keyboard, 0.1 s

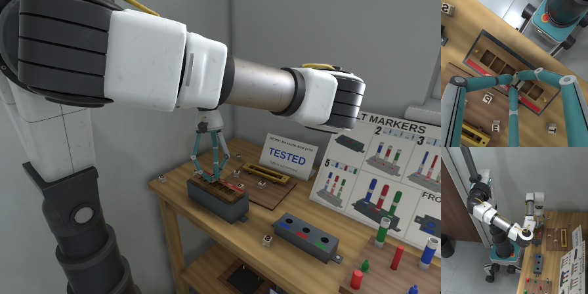R -43 465 693, 3 98 -19, -78 14 61, 14, tips 0 -9 197, 14 5 198, -15 6 198. Camera 568, -2 47 88, 100 5 0

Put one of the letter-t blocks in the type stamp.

> f3 w1 x14
